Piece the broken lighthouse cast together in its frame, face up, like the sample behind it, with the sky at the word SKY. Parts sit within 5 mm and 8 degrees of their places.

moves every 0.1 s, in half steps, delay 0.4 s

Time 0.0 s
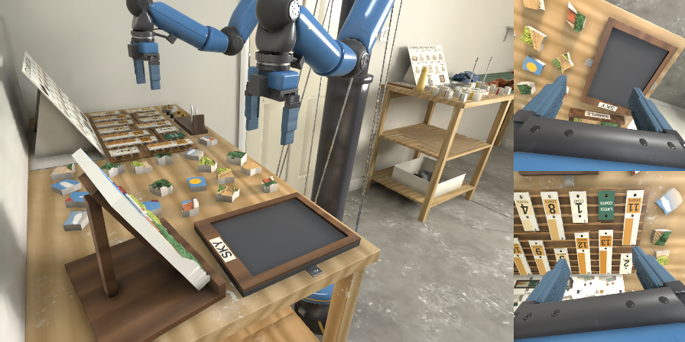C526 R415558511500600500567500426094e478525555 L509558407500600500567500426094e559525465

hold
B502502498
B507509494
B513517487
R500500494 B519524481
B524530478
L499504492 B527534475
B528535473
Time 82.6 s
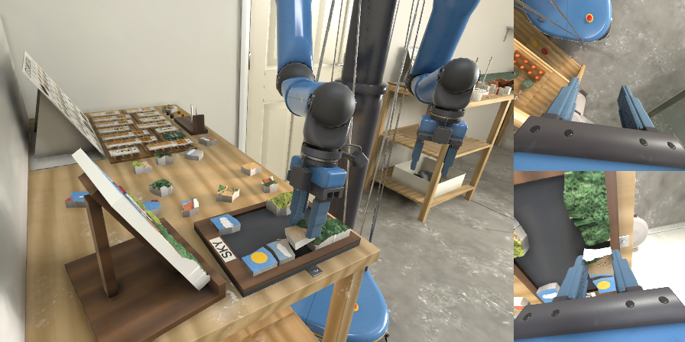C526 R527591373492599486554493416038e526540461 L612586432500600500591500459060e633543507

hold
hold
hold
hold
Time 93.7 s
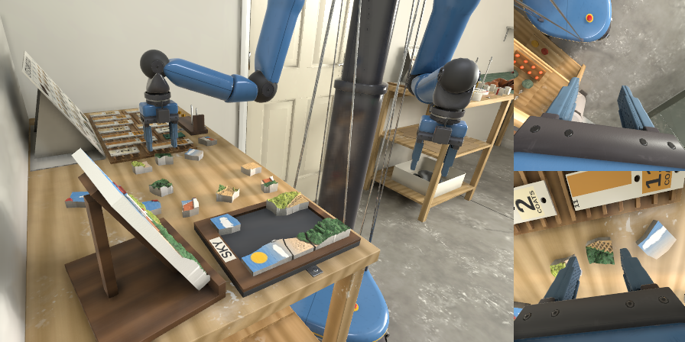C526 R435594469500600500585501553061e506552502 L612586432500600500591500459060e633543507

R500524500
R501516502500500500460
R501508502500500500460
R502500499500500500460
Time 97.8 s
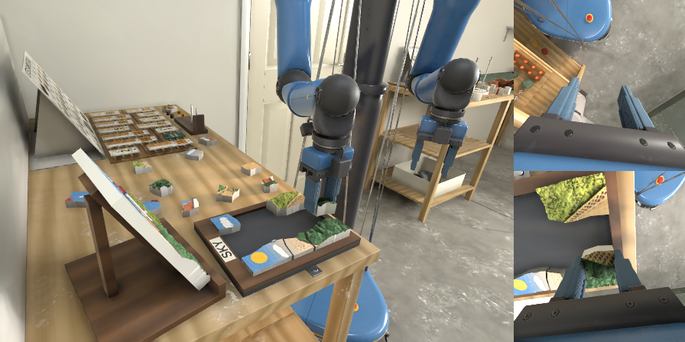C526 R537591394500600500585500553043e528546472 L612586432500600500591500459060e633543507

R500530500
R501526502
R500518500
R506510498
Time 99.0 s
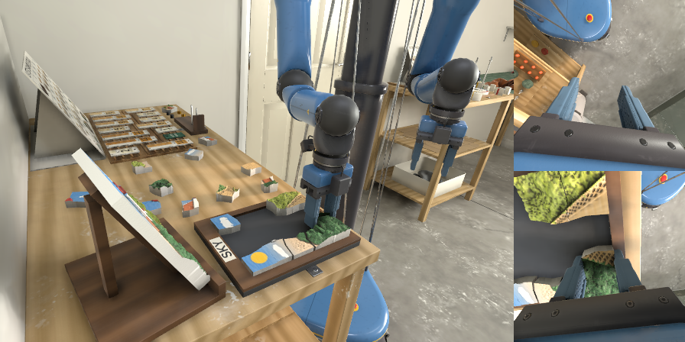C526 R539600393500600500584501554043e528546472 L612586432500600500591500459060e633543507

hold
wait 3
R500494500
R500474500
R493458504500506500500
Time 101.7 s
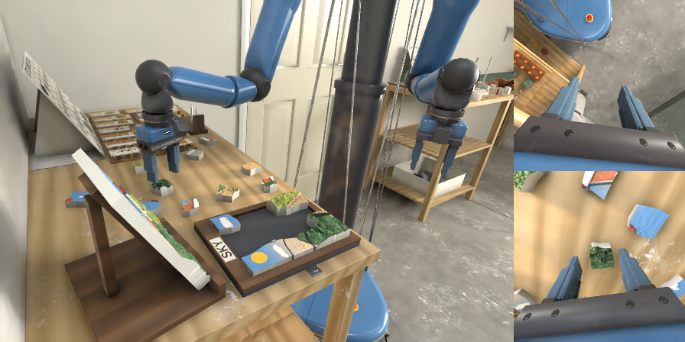C526 R446594425501600500443500418057e500547484 L612586432500600500591500459060e633543507

hold
hold
R500516500500496500500
R502530499500492500500
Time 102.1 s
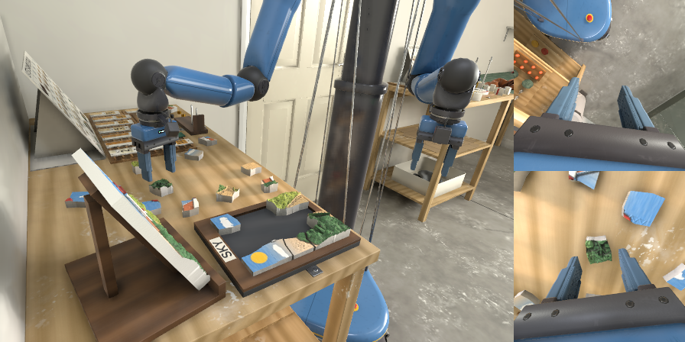C526 R445594426500600500438500422057e499547484 L612586432500600500591500459060e633543507

R502534499500492500500
R500530500
R500522500
R500514500500500500460
R500506500500500500460
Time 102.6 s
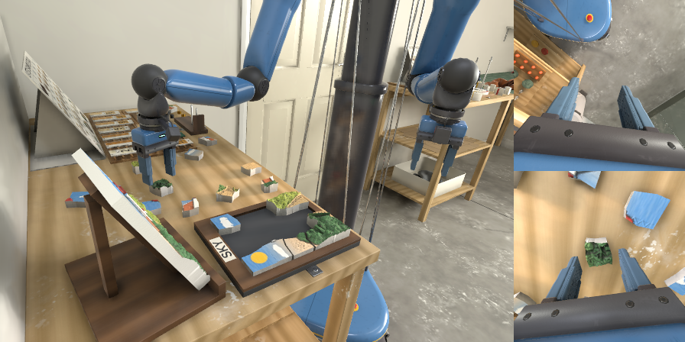C526 R445597426500600500440500420057e499547484 L612586432500600500591500459060e633543507

R500500500500500500460
R500498500500502500460
R500500500500502500490
R500500500500500500490
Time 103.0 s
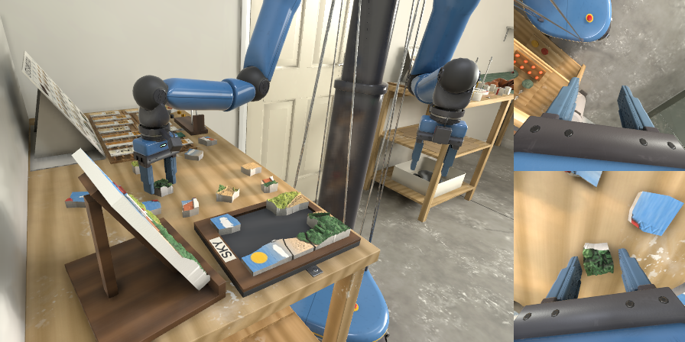C526 R445602426500600500442500419057e499547484 L612586432500600500591500459060e633543507

R500496500500498500490
R501476502
R506456498500498500500
R531442486500486500500
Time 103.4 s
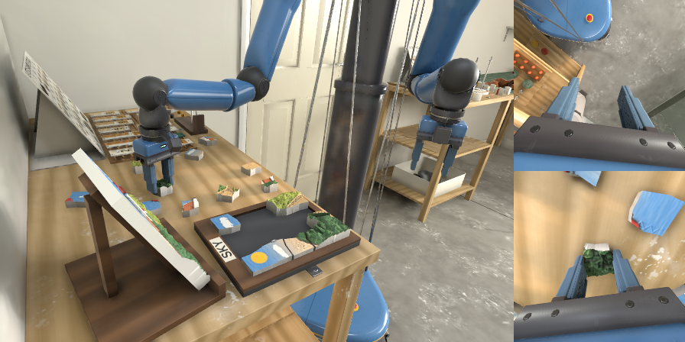C526 R445602426500600500441500419040e499547484 L612586432500600500591500459060e633543507

R562440470500472500500
R590462459500458500500
R606488451500452500500
R611500448500450500500
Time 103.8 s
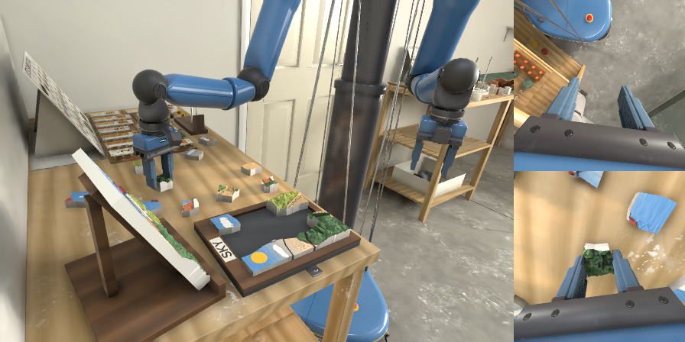C526 R445598426500600500442500418040e499547484 L612586432500600500591500459060e633543507

R611502448501448497500
R611502448501446497500
R611502448499448498500
R611502448499448498500
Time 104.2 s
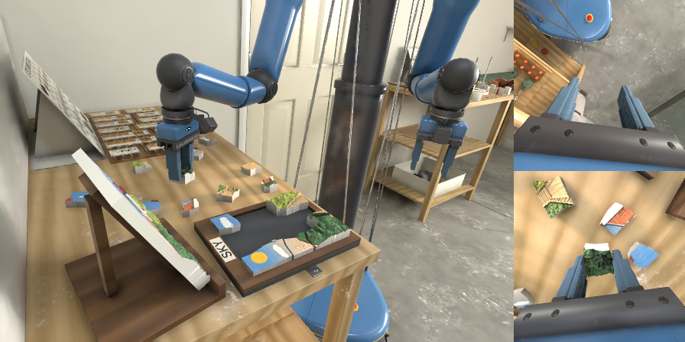C526 R463589417499600500468500405040e506548483 L612586432500600500591500459060e633543507

R611502448499448498500
R611500448499448498500
R609500448499450498500
R604502450497452499500
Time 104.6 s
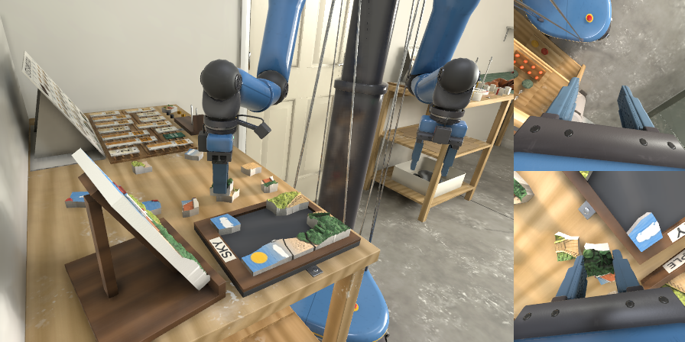C526 R487590406500600500507500400040e513548479 L612586432500600500591500459060e633543507

R593502456498456501500
R571500467500466500500
R544498480499480498500
R520500491499490498500
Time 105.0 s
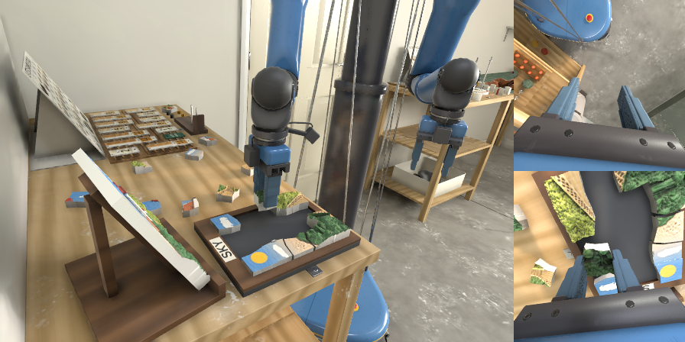C526 R512590395500600501545501411040e519546472 L612586432500600500591500459060e633543507

hold
hold
R500498500
hold
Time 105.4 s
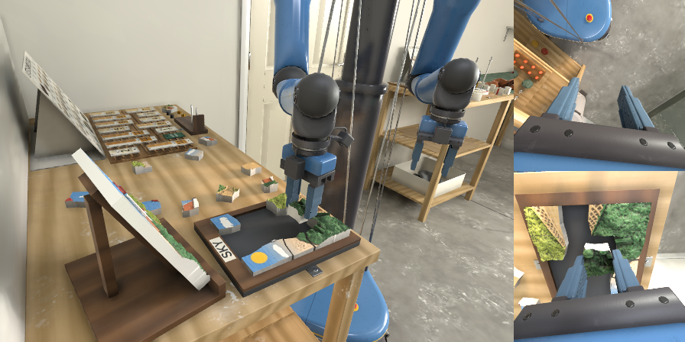C526 R528590387500600500566500425040e525543466 L612586432500600500591500459060e633543507

hold
hold
R499498498
hold
hold
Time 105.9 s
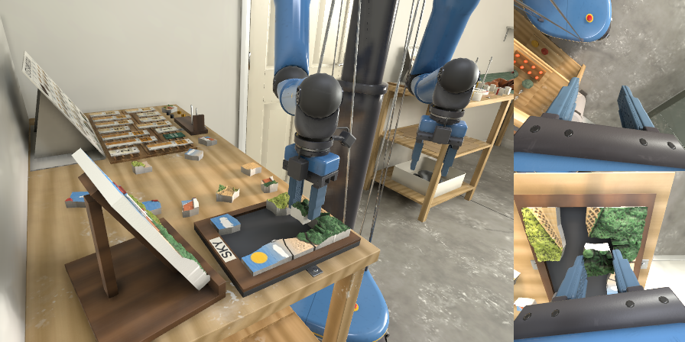C526 R528590387500600500567500426040e525543466 L612586432500600500591500459060e633543507

hold
R501506502494500494500
R501514504486498488500
R497516505480498483500
R497516505476500478500
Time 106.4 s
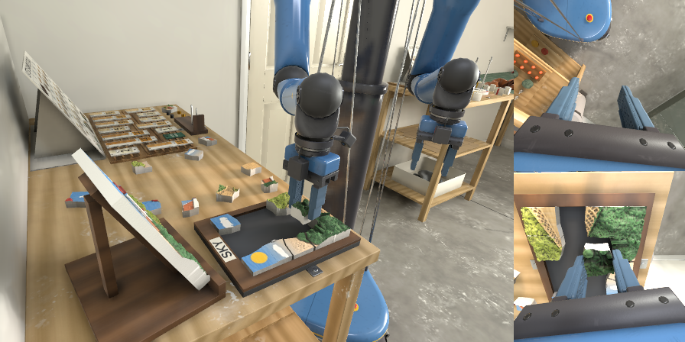C526 R528590386500600500567500426040e525543466 L612586432500600500591500459060e633543507

R497516505477500480500
R497516503482500485500
R498514501491500490500
R502514499
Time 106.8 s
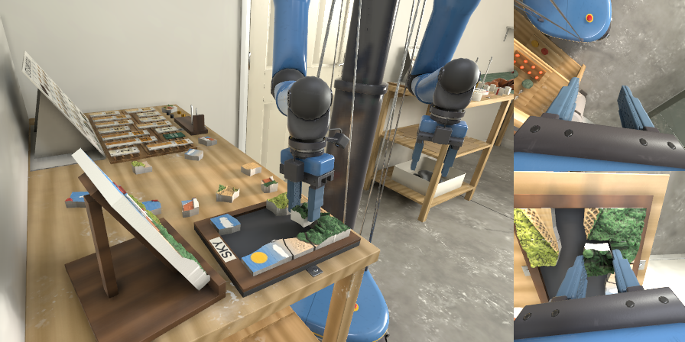C526 R528593387508599491567488427040e523546472 L612586432500600500591500459060e633543507

R504510499
R508508499
hold
hold
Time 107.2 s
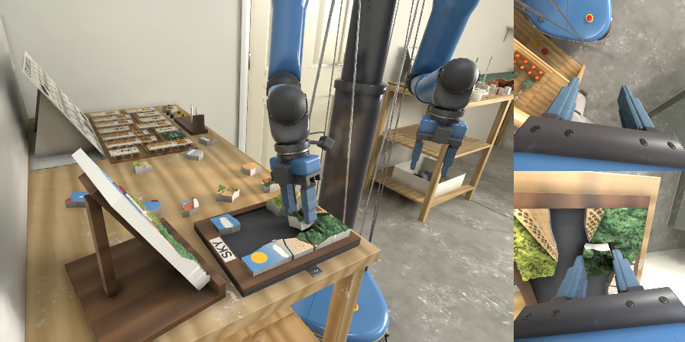C526 R528596388520596478565470430040e521549480 L612586432500600500591500459060e633543507

hold
hold
R500500500500500500510
R500500500500500500506
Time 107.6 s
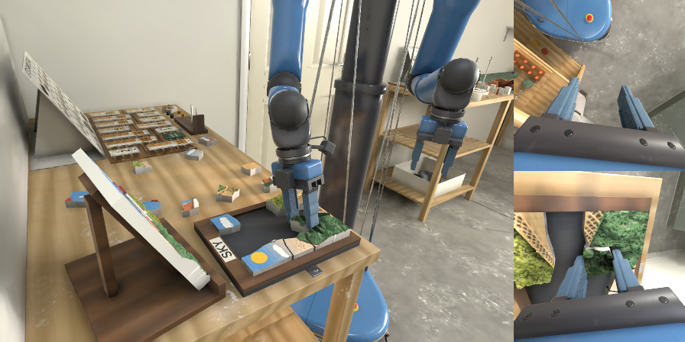C526 R529598387520595478565470430040e521549480 L612586432500600500591500459060e633543507

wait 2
R502498499
R506498494
R509496489
R508496491
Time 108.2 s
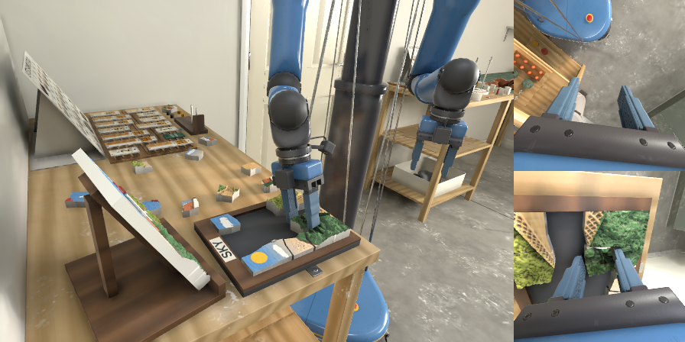C526 R529598387520595478565470430050e521549480 L612586432500600500591500459060e633543507

hold
R500500500
R499500503
hold
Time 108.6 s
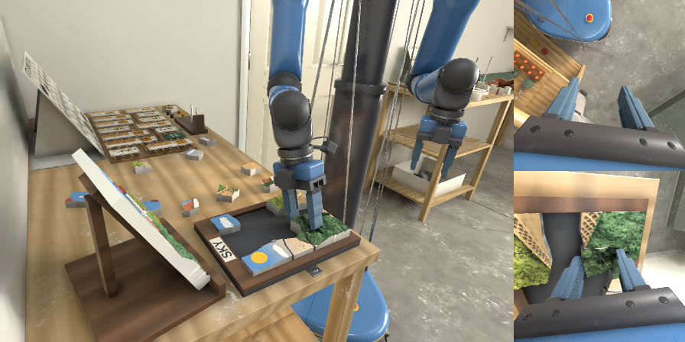C526 R530598386520595478565470430050e522549479 L612586432500600500591500459060e633543507

R499500503
hold
hold
R500500500
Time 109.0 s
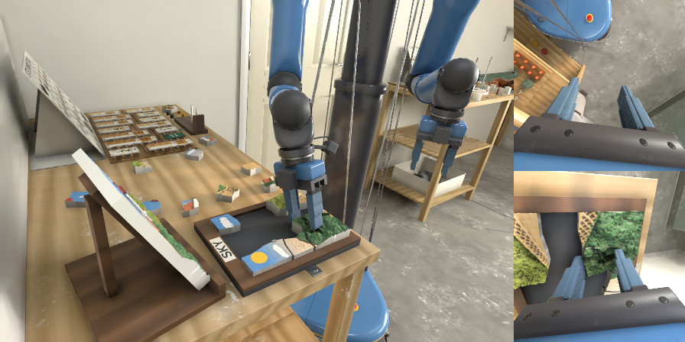C526 R530597386520596478565470430046e522549479 L612586432500600500591500459060e633543507

hold
hold
R500500500
hold
hold
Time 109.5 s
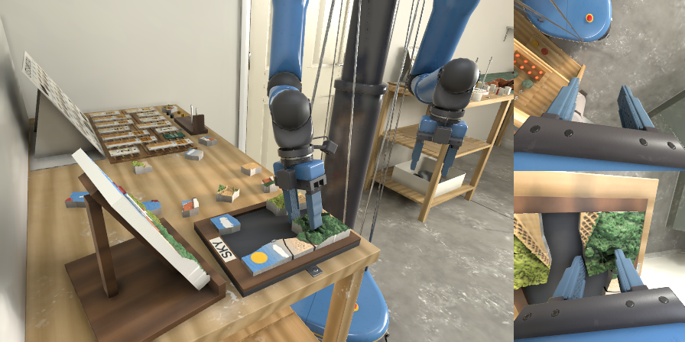C526 R530598386520595478565470430046e522549479 L612586432500600500591500459060e633543507

R501476502
R490456503498496501500
R449462510498480507500
R404480520500464515522
R380494524502454518500
R374504526504450518500
R372506526504450518500
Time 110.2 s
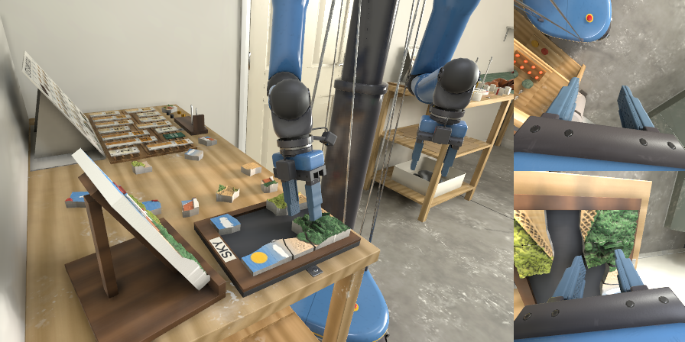C526 R528592387520595478567470432046e521549479 L612586432500600500591500459060e633543507

R372506526503450516500
R372508526505448515500
R372506526505448515500
R370506527505448515500
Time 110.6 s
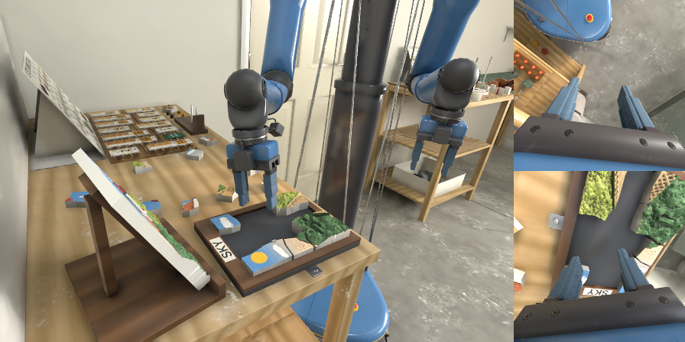C526 R502591392514598485589481460061e515548477 L612586432500600500591500459060e633543507

R372506526507448515500
R378506526508452512500
R390504523507456510500
R417502516505466509500
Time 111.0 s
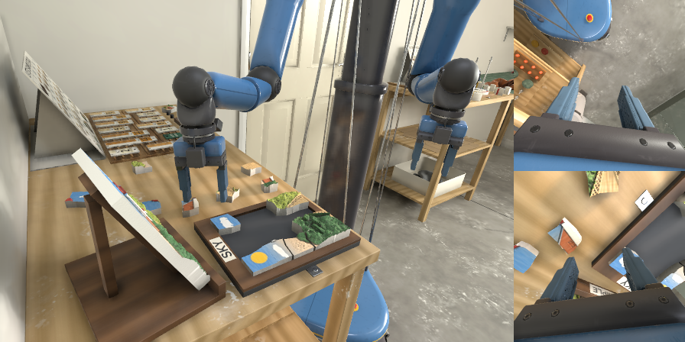C526 R474592398508599492600492497068e506545474 L612586432500600500591500459060e633543507

R447502511504478507500
R475500506
R492498502501498502500
R500500500
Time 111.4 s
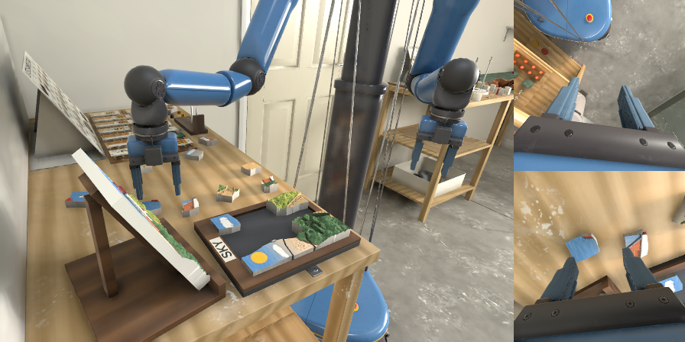C526 R449593403502600499595498531068e495540469 L612586432500600500591500459060e633543507

hold
R503500501500500500495
R514500512500498500500
R530500528500494500500
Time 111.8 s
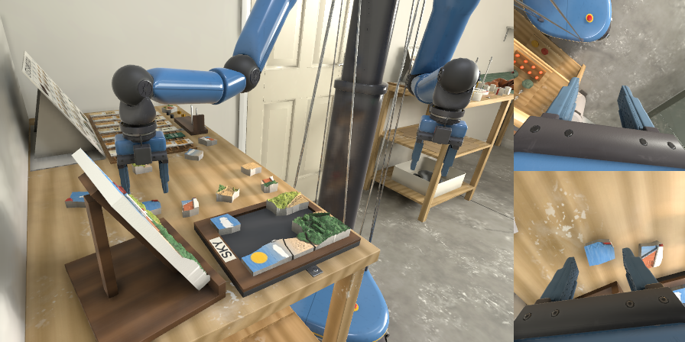C526 R444594404500600500593500538068e492538468 L612586432500600500591500459060e633543507

R549500549500490500500
R567500567500488500500
R579500576500488500500
R581500581500488500500
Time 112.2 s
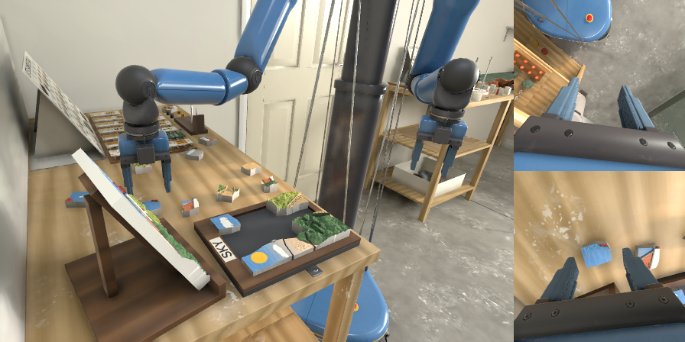C526 R446594406500600500592500539065e493539469 L612586432500600500591500459060e633543507

R581500581502486499500
R582500579501486497500
R579502578501486497500
R580502579502486499500
